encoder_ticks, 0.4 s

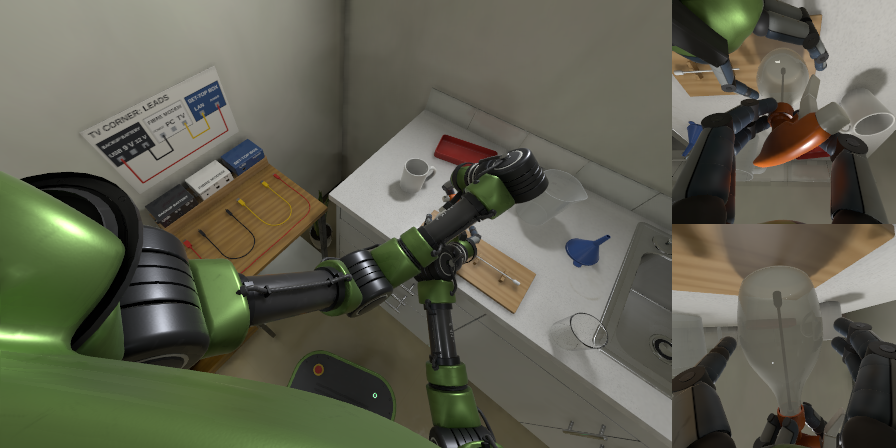R joints -23 -5 110 -58 -69 -47, 601 -125 87, 86 13 -50, -15 99 0, 107, tips 0 -63 145, 12 61 146, -12 61 147. L joints -40 38 83 -44 -108 -93, 606 -118 177, 22 -13 -97, 49 87 -1, 18, tips 0 17 144, 12 -16 146, -12 -21 147. Torso joints 692. Base. Camera 97 24 773, 48 20 -85, 37 -93 0
1781,1991,3300,1386,1265,1508,107,0,-63,145,12,61,146,-12,61,147,1591,2482,2988,1542,814,988,18,0,17,144,12,-16,146,-12,-21,147,692,0,0,2048

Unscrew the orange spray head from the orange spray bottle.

1833,1967,3325,1466,1380,1416,109,0,-64,145,12,62,146,-12,62,146,1601,2463,3023,1580,870,898,3,0,-8,132,12,2,137,-12,7,134,692,0,0,2048
